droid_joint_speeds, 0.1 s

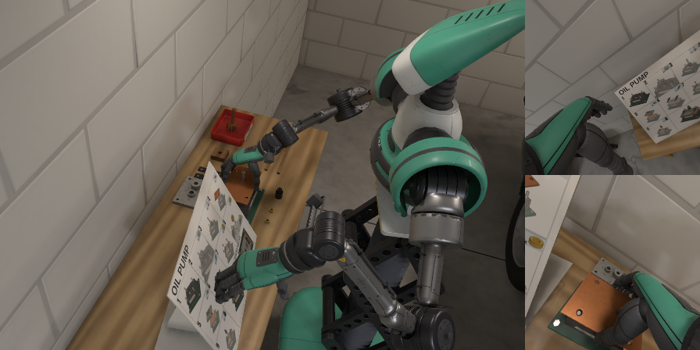R joints 30 36 -52 117 14 -83 70, 445 -88 90, 1 12 -99, 98 -18 -1, 84, tips 15 -1 125, 21 97 126, 3 98 125, -13 98 122, -28 93 108. L joints 2 57 41 118 66 -101 4, 373 465 342, 0 0 -100, -100 0 0, 96, tips 15 12 123, 21 -106 124, 4 -106 125, -13 -107 122, -28 -104 102. Torso joints 370. Base. Camera 390 1023 1132, 0 -74 -67, -99 -9 11

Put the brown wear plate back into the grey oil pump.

[-0.06, -0.01, -0.03, -0.08, -0.07, 0.10, 0.02, 0.28, 0.000, 0.000, 0.000, 0.000, 0.000, 0.000, 0.000, 0.000, 0.000, 0.000, 0.000, 0.000, 0.000, 0.000, 0.000, 0.00, 0.00, 0.00, 0.00, 0.00, 0.00, 0.00, 0.00, 0.000, 0.000, 0.000, 0.000, 0.000, 0.000, 0.000, 0.000, 0.000, 0.000, 0.000, 0.000, 0.000, 0.000, 0.000, 0.000, 0.000, 0.000, 0.00]
